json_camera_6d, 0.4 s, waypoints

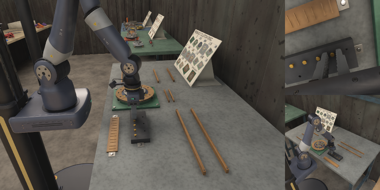R -36 84 847, 3 89 46, -7 -46 89, 18. Base. Camera 498, -3 -89 -46
{"arm": {"position": [-0.036, 0.084, 0.847], "rotation": [-0.997, 0.056, -0.047, -0.067, -0.455, 0.888], "gripper": 0.018}, "base": [0.000, 0.000, 0.000]}

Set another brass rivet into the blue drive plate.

{"arm": {"position": [-0.037, 0.084, 0.847], "rotation": [-0.997, 0.057, -0.047, -0.067, -0.455, 0.888], "gripper": 0.000}, "base": [0.000, 0.000, 0.000]}
